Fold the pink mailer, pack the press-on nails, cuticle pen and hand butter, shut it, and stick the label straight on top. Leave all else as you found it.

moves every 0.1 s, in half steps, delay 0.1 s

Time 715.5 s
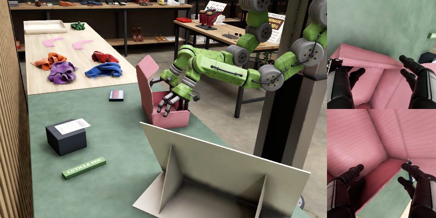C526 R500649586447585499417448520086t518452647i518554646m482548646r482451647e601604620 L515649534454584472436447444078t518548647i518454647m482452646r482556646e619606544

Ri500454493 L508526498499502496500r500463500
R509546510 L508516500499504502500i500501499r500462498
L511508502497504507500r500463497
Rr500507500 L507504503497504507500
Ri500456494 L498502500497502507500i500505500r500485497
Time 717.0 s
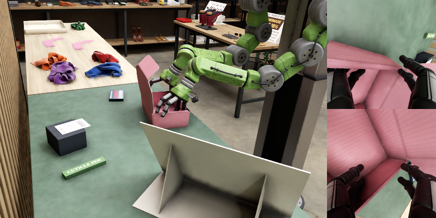C526 R500649586447585499417449521084t518452647i518552645m482548646r482451646e600603620 L512649533451582473439445443081t518548647i518451646m482452646r482551646e618606543

L501530496501502487500r500496501
Rr500509500 L501534494502502483500r500493502
L501538494504500481500r500490502
Rr500509500 L503542493504500481500i500504500r500487503
L504542493i500503500r500484504
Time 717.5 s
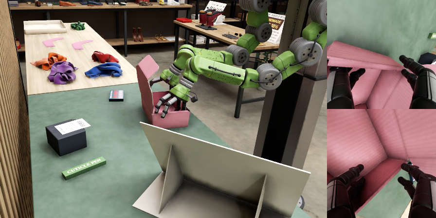C526 R500649586448585499417449521084t518452647i518553646m482548646r482451647e600603620 L513650533455585474437448442077t518548647i518455647m482452646r482559644e616604543

Rr500509500 Li500501500r500480504
L502540491i500499500r500477504
Lr500474504
L502540491504500483500i500498500r500472504
Li500498500r500470504
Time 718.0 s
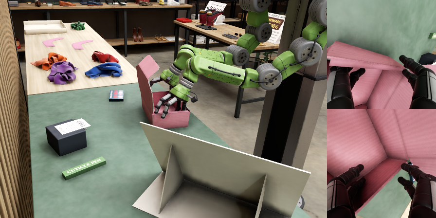C526 R500649586448585499417449521085t518452647i518553646m482548646r482452647e600603620 L513650534454585473437448443076t518548647i518455647m482452646r482559644e616605543

Rr500509500 Li500497500r500469503
Lr500468503
Li500498500r500466502
Li500498499r500465501
Lr500464500
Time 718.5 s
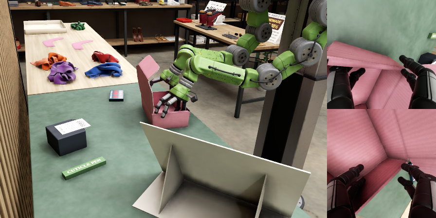C526 R500649586448585499417449521085t518452647i518553646m482548646r482452647e600603620 L512650533454585473437447443080t518548647i518452647m482452646r482556646e616605543

Lr500463500
Li500499500r500462499
Lr500461499
R506544509505500485500 Lr500460498
R506536509502500491500r500510500 Li500501500r500459498
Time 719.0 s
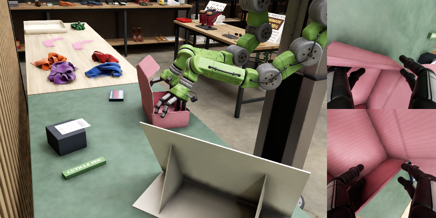C526 R500649586447585499417449522085t518452647i518553646m482548646r482452647e601604620 L512650533454585473437447443082t518548647i518450647m482452646r482555646e616605543

R508528506500500500500 Lr500458497
R505518505498500509500i500457494 Li500502500
R503510503497500513500r500509500 Li500503500
R500506500497500513500 Lr500458496
R495504495499498513500i500475495 Li500504500
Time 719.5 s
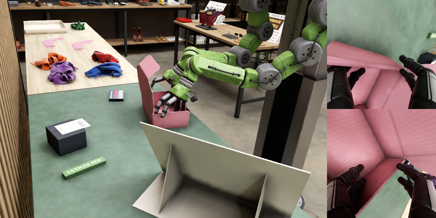C526 R502649586438578497424441525057t518452647i518525644m482548646r482455646e608606624 L512649533454584473437447443082t518548647i518450646m482452646r482554646e616605543

R487498489499498513500i500521504
R486502485498498511500i500533506r500504500 Li500505500r500458496
R489506486498498509500i500530504r500501501
R492510492497500507500r500500501 Li500505500r500457495
R494510501499500504500r500498500 Li500506500
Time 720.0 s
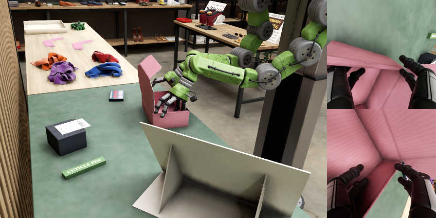C526 R499648584431572495430434526076t518452647i518544647m482548646r482458647e609607625 L512649533454585473437447443082t518548647i518450646m482452646r482553646e616605543

R494506510r500497500
R493504514r500496500 Li500507500
R491502514r500496500
R491502516r500496500
R492506518r500498500 Li500507500r500457494
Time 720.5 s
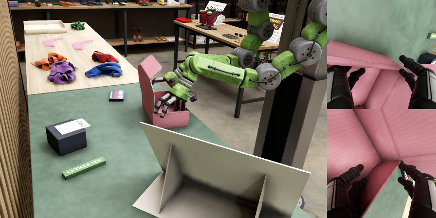C526 R498648587430571494431433527079t518452647i518547647m482548646r482452647e610607625 L512649533454585473437447443082t518548647i518450646m482452646r482553646e616605543

R495508515
Rr500503500 Li500508500
Rr500504500 Li500509501
Rr500505500 Li500510501
R500512510508496498500r500506500
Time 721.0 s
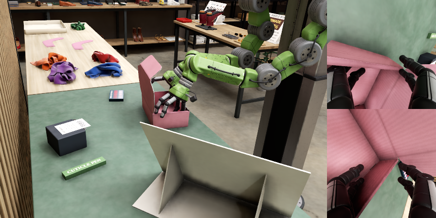C526 R497648587429571494431434529079t518452647i518547647m482548646r482448646e610607625 L512649533454585473437447443083t518548647i518449646m482452646r482552645e616604543

R501512506513494493500 Li500510501
R504514499515492486500r500507500 Li500511500
R500516500516492480500 Lr500458495
R497518503515494476500
R497518505511496477500r500504501
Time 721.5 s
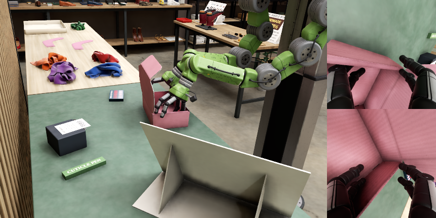C526 R498649586439579497423441522080t518452647i518548647m482548646r482453646e604606622 L512649533454585473437447443080t518548647i518452647m482452646r482552645e616604543

R502522508508496482500
R504528509508498482500 Li500509500
R502534510510498481500r500501500
R503538512510498479500i500491501
R503542512509498477500i500488502r500498499
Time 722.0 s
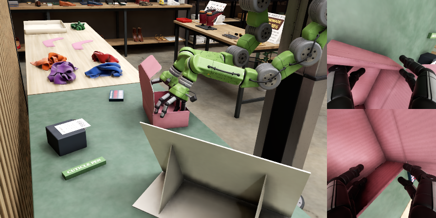C526 R499651586445584499418447520090t518452647i518558644m482548646r482456647e600604620 L512649533454585473437448443080t518548647i518452647m482452646r482553645e616604543

R503540512508498480500i500485503r500497499
Ri500481504r500496499
R501538512i500478504r500496499
Ri500476505r500495499 Li500508500
Ri500474504
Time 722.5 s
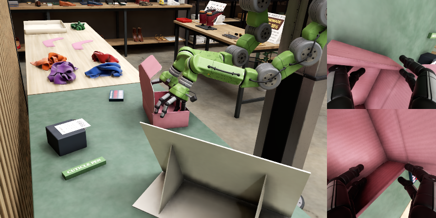C526 R499651586447585500417448519091t518452647i518559644m482548646r482454647e600604620 L512649533454585473437448443080t518548647i518452647m482452646r482553646e616604543

Ri500472504r500496499 Li500507500
Ri500470503r500497500
Ri500468503
Ri500467502r500498500 L509546496504500483500
R499534504503500487500i500465502 L506538501501502487500
R496528499501500494500i500464501 L503530505501502494500
R496520493499500496500i500463500 L502520510500502498500
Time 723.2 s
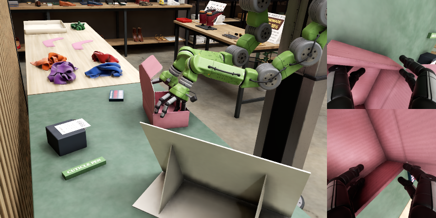C526 R498650586445583500418446519087t518452647i518555646m482548646r482449646e601604621 L512649533453584473437446444080t518548647i518452647m482452646r482552646e617605543

R499512488500500498500i500465499r500503500 L501508514500502500500
R503502485499498496500i500466498 L502500516502504500500i500503500
R507494486497496495500r500503501 L497480513505504503500i500497500r500502501
R510482490494494493500r500503501 L500468510507506503500i500494500r500528505
R511474493492492494500i500480496r500504501 L501464506509508502500r500531504
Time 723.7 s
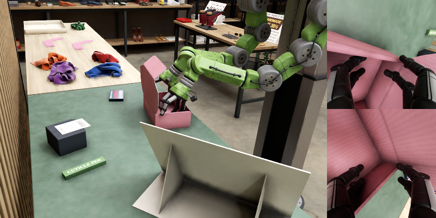C526 R497647583441581496420443520069t518452647i518537648m482548646r482449646e602604621 L511647537449582474439444444076t518549647i518457647m482452646r482520644e620606544

R507480496495494495500i500489497 L503474503r500521501
Ri500518501r500501500 Li500498500r500512500
Ri500525502 Lr500506500
Ri500523501 Lr500503500
hold
